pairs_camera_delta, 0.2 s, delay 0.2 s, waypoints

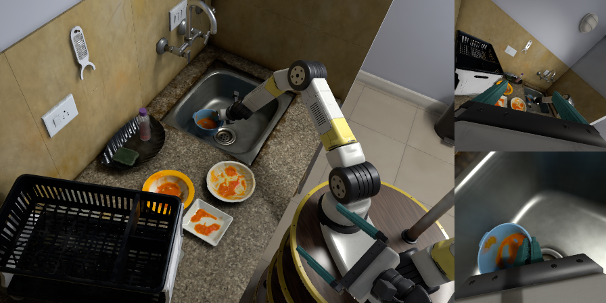R -41 -157 1816, -43 9 90, 89 -14 44, 6. L 198 166 790, -60 -51 62, 70 -70 10, 110. Camera 2072, 10 -61 -79

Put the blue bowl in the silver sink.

R: position x=-2 y=+8 z=+12 rotation rx=+0.4 ry=-0.2 rz=-0.3 grip=+24 | L: position x=+0 y=+1 z=+0 rotation rx=+0.0 ry=-0.1 rz=+0.0
